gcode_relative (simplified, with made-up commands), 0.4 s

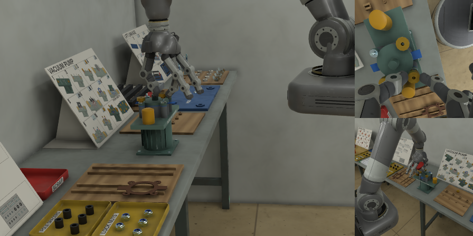R 524 189 197, 0 0 -100, -99 14 0, 20, tips 0 -23 176, 30 108 169, 0 20 178, -30 108 170. Base. Camera -160 1557 541, 41 -87 -27, -91 -41 -6

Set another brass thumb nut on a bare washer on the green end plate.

G91 G1 X0.1 Y0.1 Z-8.2 A0.0 B0.1 C-21.9 S5.3
